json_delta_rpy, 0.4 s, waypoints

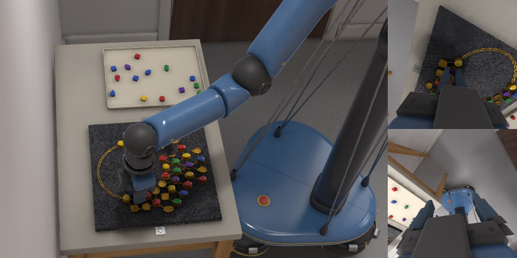R 530 9 142, 0 0 -100, 0 -100 0, 94. L 317 684 35, 0 0 -100, 76 -65 0, 15. Base. Camera -69 1438 1387, 21 -58 -79, -90 -43 9

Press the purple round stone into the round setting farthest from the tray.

{"right": {"position": {"x": 1.5, "y": 2.3, "z": -1.1}, "rotation": {"roll": -0.2, "pitch": 0.1, "yaw": 0.0}}, "left": {"position": {"x": 0.1, "y": 0.0, "z": -19.2}, "rotation": {"roll": -0.4, "pitch": 0.2, "yaw": 0.0}, "grip": 0.00}}
